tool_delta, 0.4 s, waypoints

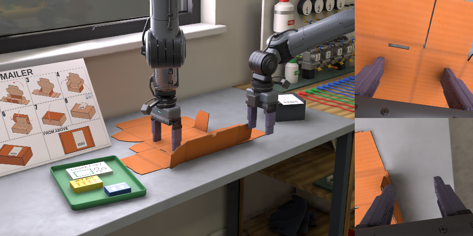R 255 595 1633, 0 100 0, 61 0 -79, 64. L -43 644 1640, 0 100 0, -61 0 79, 93. Base. Camera 659, 0 32 95, 100 1 0

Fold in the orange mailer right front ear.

R452454501500500500492 L501491515500500501501 B500500500
